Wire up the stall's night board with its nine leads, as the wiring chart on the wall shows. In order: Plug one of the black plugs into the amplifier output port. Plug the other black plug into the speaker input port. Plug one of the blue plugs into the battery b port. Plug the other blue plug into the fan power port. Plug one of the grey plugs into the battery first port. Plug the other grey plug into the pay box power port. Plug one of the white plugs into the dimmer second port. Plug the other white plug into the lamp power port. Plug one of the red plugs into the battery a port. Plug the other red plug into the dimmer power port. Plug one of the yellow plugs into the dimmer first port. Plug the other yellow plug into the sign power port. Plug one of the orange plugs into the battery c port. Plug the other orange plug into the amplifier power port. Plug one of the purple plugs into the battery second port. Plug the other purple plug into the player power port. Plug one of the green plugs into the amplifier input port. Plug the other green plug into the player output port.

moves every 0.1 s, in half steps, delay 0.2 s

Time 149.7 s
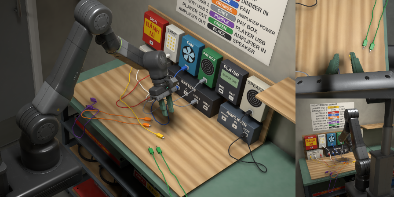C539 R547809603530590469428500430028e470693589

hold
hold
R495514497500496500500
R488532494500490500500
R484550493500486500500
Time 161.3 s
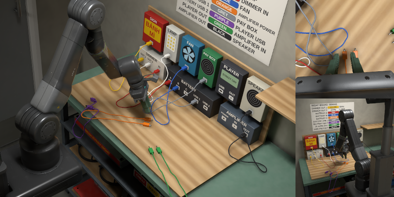C539 R528824626540591494486500401028e464695599

hold
hold
R498510498
R498522498
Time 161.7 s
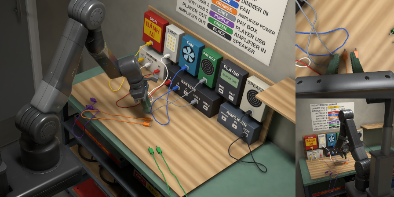C539 R528824627540591494486500401028e464695599

R500536498
R500544500
R498546498
R498540498
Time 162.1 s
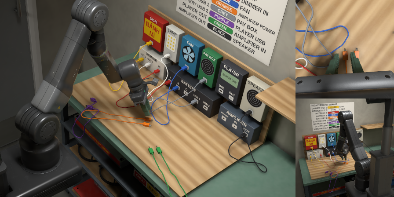C539 R528830627540591494486500401028e467697601

R498528498
R500518498
R500508498
hold
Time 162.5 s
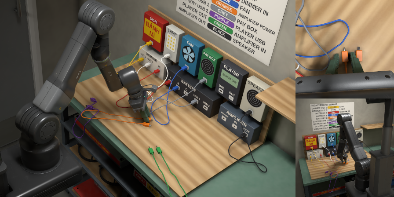C539 R528838627540591494486500401028e472703605

hold
R498498498502500500472
hold
hold
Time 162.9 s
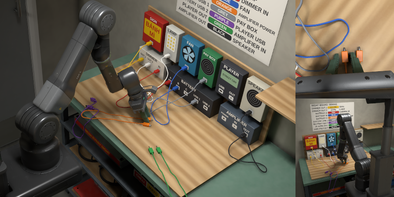C539 R528839627540591494486500401028e473704606

hold
hold
hold
R500496498
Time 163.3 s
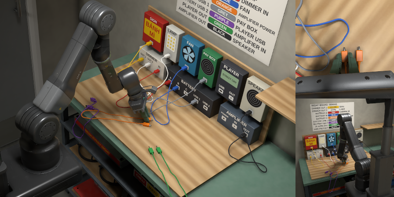C539 R528839627540591495486500401015e473703605

R500478500500498500500
R502452502500494500500
R508420506500480500500
R515398511500464498500
R520400516500452498500
